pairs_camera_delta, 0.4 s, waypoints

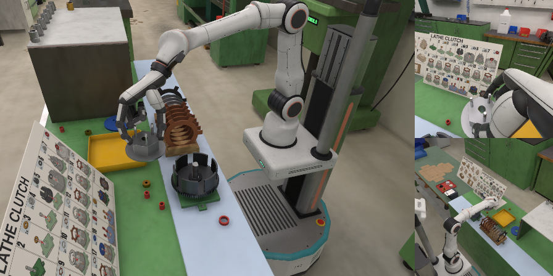R -183 -3 842, 13 98 14, -95 17 -27, 42, tips 18 23 176, 21 109 175, 9 64 89, -14 61 79, -31 59 72. Base. Camera 1498, 4 -81 -59

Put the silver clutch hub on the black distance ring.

position x=+140 y=+22 z=-31 rotation rx=+0.5 ry=-22.2 rz=-17.8 grip=-15 thumb thumb_x=+6 thumb_y=+36 thumb_z=-8 index index_x=+4 index_y=-33 index_z=-9 ring ring_x=+0 ring_y=+0 ring_z=-1 little little_x=+1 little_y=+0 little_z=+0
